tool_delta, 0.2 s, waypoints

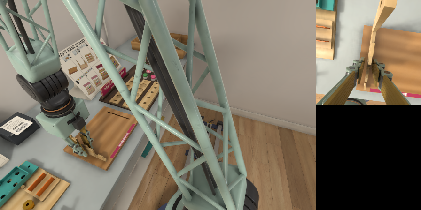R -304 583 341, 0 100 -1, 38 0 92, 24. Base. Head -38 44. Camera 1443, 0 70 72, 100 0 0

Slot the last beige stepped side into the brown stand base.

R500500474500500500500 B500500500
